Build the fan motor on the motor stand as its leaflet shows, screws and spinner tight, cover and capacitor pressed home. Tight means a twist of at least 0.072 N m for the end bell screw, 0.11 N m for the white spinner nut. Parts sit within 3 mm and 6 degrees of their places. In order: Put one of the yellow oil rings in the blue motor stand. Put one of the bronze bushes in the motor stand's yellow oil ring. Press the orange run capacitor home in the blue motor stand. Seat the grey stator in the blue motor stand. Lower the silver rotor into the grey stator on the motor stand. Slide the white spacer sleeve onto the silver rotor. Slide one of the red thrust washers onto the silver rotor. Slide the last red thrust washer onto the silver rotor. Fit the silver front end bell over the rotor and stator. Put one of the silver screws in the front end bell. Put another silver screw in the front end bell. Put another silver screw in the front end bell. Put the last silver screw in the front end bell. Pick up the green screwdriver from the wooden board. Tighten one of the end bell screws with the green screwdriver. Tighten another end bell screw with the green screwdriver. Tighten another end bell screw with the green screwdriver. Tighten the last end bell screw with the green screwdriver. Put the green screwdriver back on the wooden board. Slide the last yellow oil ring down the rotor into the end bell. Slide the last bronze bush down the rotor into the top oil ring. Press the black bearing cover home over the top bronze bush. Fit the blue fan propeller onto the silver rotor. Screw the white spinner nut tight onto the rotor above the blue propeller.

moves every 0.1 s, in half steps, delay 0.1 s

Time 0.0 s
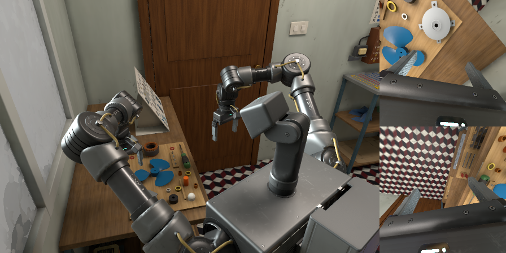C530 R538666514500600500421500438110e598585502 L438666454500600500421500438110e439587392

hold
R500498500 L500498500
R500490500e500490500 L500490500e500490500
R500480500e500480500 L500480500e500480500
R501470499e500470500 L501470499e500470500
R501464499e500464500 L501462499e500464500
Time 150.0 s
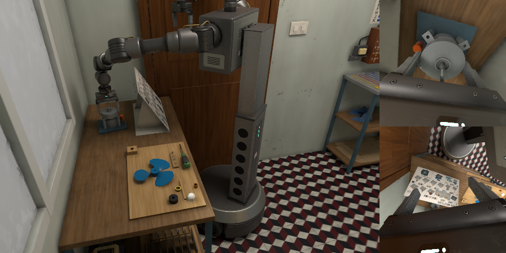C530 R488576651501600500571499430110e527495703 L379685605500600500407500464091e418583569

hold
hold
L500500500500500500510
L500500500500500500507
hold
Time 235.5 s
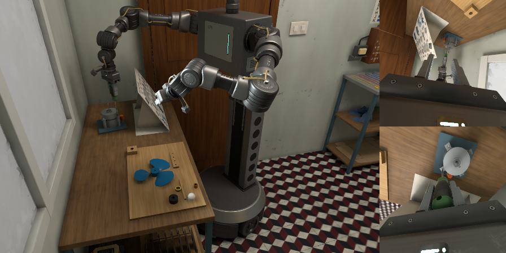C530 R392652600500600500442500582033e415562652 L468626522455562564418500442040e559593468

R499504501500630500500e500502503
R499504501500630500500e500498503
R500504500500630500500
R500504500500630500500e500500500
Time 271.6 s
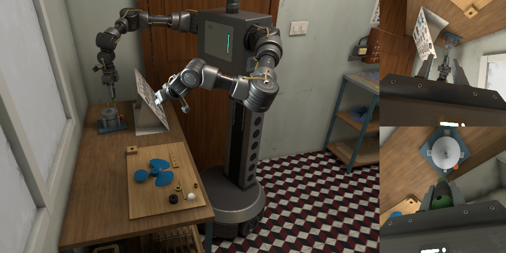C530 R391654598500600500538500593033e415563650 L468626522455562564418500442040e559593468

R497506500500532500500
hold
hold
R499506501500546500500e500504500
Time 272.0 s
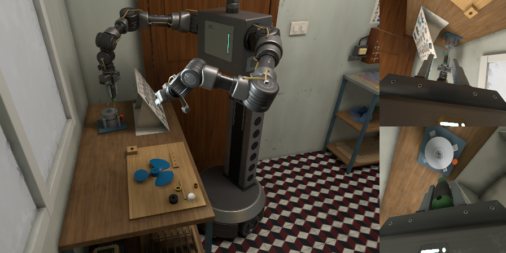C530 R391654598500600500550500587033e415563650 L468626522455562564418500442040e559593468

R497506503500586500500e500502500
R497506503500572500500
R499506501500532500500
R499506501
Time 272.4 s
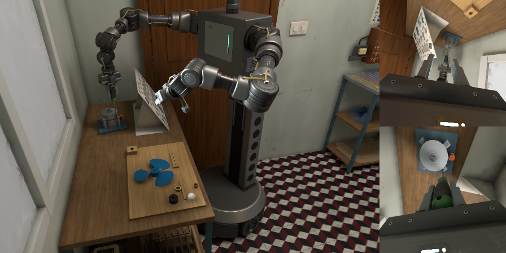C530 R391654598500600499580500560033e415564650 L468626522455562564418500442040e559593468

hold
hold
R499506501501546501500e500504497
R499506501503586500500e500502497
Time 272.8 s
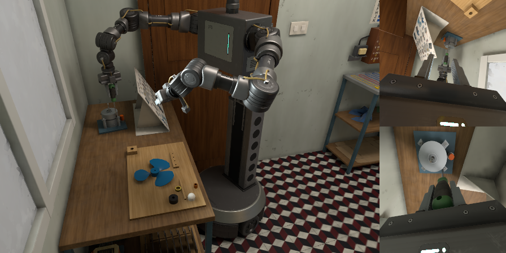C530 R391654598500600499586500550033e415564650 L468626522455562564418500442040e559593468

R499506501501572499500
hold
R499506501500506500500
hold
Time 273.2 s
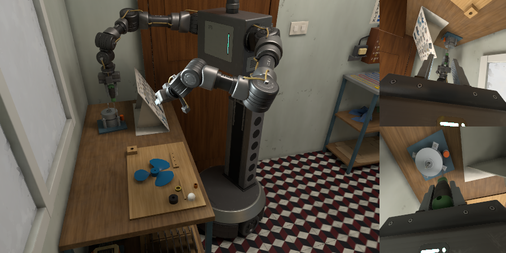C530 R391654598500600500598500521033e415564650 L468626522455562564418500442040e559593468

hold
R499506501500548500500e500502500
R499506501500586500500e500500500
R499506501500572500500
hold
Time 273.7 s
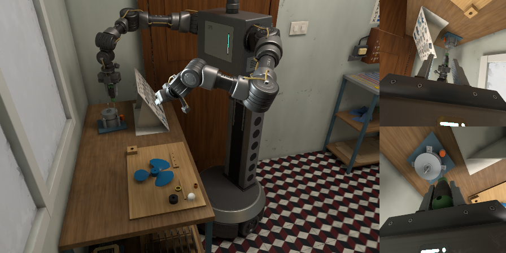C530 R391654598500600499598500482033e415564650 L468626522455562564418500442040e559593468

hold
hold
R499506501501548499500e500500497
R500506503501586499500e500498500
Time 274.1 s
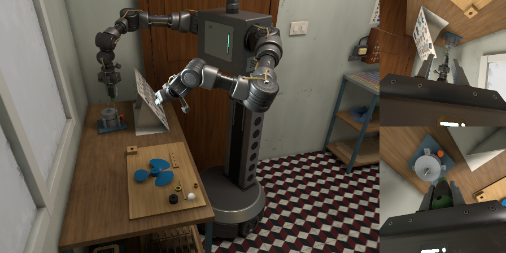C530 R391654598500600499595500470033e415564650 L468626522455562564418500442040e559593468

R500506503500574500500
hold
R499506501501506499500
hold
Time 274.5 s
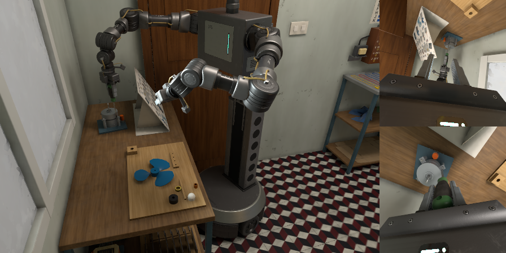C530 R391654599500600499581499441033e415564651 L468626522455562564418500442040e559593468

hold
hold
R500506503501546501500e500500500
R500506503500586500500e500502500
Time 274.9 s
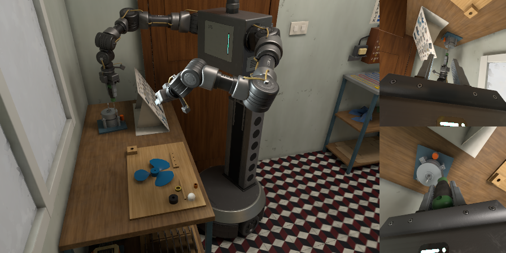C530 R391654598500600500575500433033e415563650 L468626522455562564418500442040e559593468

R500506503500572500500
R499506501501530499500
hold
hold
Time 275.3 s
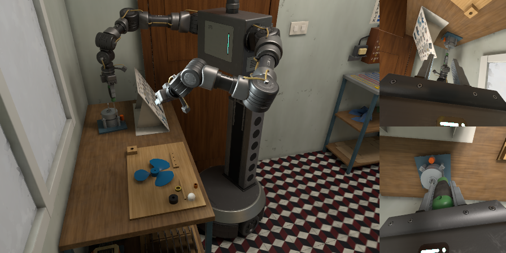C530 R390654599500600500550500413033e415564650 L468626522455562564418500442040e559593468

hold
R500494500500450500500
R500484500500400500500
R499486499500374500500e506464489
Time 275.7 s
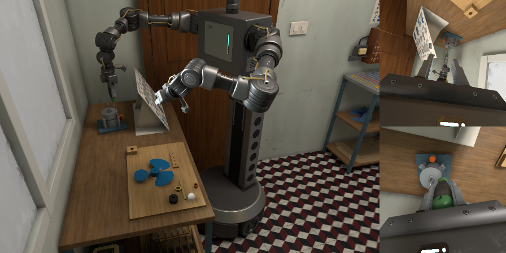C530 R390652599500600500575500434033e415562650 L468626522455562564418500442040e559594468

R500496497500374500500e506468486
R501502499500372500500
R503502497500372500500e503488494
R501502499500372500500e501496499
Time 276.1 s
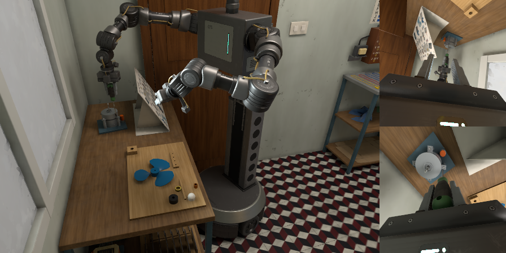C530 R391652598500600500599500517033e416557648 L468626522455562564418500442040e559593468

R500500500500372500500e500500500
R500498500499372501500e498504504
R503498500499372501500
R503498500500372500500e500500500
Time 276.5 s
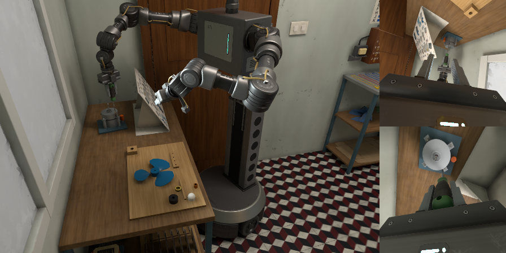C530 R391652598500600500539500592033e416557648 L468626522455562564418500442040e559594468

R503498500500372500500e500500500
R501500501500372500500
R501502501500372500500e500500503
R501504501500372500500e498508504
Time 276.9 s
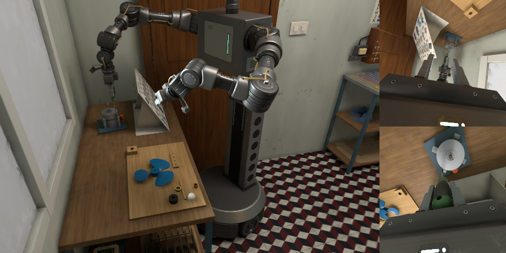C530 R391652598500600500462500593033e416556648 L468626522455562564418500442040e559594468

R501508501500386500500
R499508501500452500500e497514503
R500506500500526500500e495522507
R500506500500572500500
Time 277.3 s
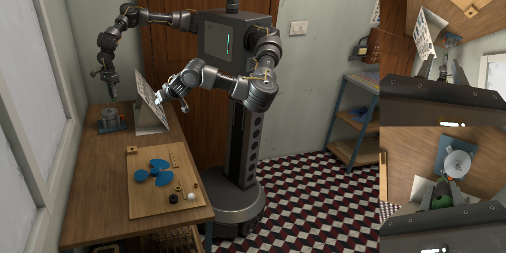C530 R391654598500600500431500573033e416559649 L468626522455562564418500442040e559593468

R500506500500582500500
R500506500500582500500e499508501
R500506500500578500500
R500506500500552500500
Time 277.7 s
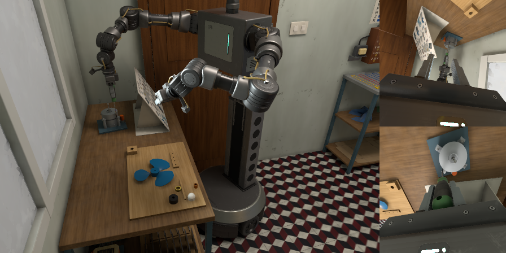C530 R391654598500600500480500598033e415561649 L468626522455562564418500442040e559593468

R500506500500522500500
hold
hold
R497506500500548500500
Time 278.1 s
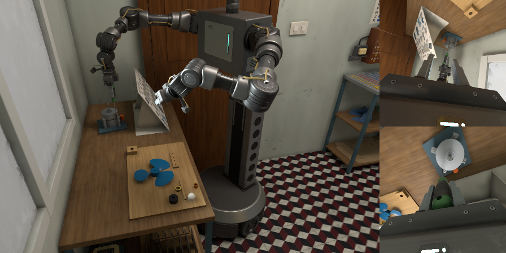C530 R391654598500600500489500599033e415562649 L468626522455562564418500442040e559593468

R497506500500588500500
R497506500500574500500
hold
hold
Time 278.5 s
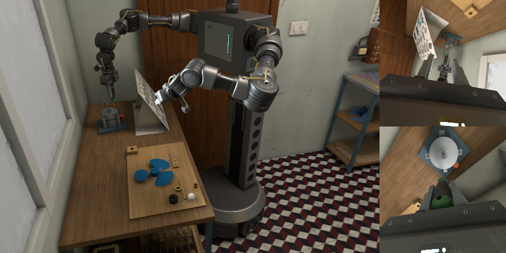C530 R391654598500600500530500595033e415564650 L468626522455562564418500442040e559593468

R501506501500502500500
hold
hold
R499506501500548500500e502494496
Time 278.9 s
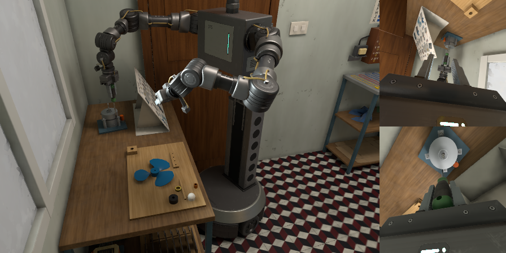C530 R391654598500600500531500595033e415565650 L468626522455562564418500442040e559593468

R499506501500586500500
R499506501500572500500
hold
hold
